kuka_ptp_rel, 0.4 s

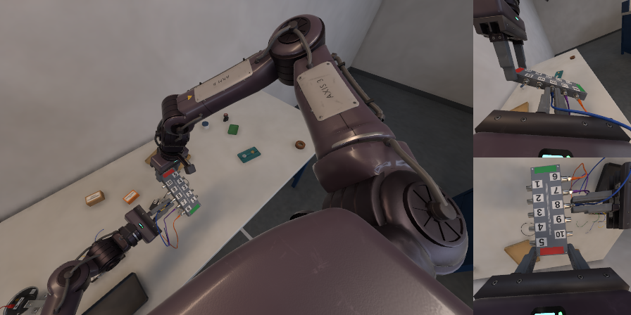R joints 107 29 -126 98 -40 4 -36, 550 -64 314, 24 28 -93, -30 93 21, 60. L joints 6 27 -27 93 -46 11 166, 467 -15 263, 30 -93 -21, -86 -17 -47, 7. Torso joints 941. Camera 118 -45 846, 50 -38 -78, -60 -80 0

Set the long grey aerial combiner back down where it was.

R: GRIP(49.6)
L: PTP_REL {A1 0.49, A2 1.26, A3 -1.74, A4 0.38, A5 1.97, A6 0.81, A7 -8.35}
L: GRIP(0.0)
